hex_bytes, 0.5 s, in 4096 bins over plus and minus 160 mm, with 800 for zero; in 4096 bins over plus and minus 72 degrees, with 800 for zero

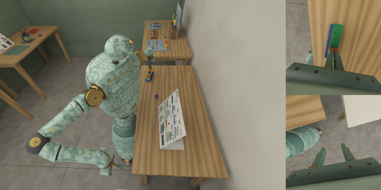R -224 909 212, 0 100 -1, -9 -1 -100, 50. L 52 955 1285, 1 100 1, 98 -1 -20, 5. Base. Camera 1087, -2 74 67, 100 3 0

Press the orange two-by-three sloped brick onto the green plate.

8008008008008008008BA8A68A866680080080054E800800800
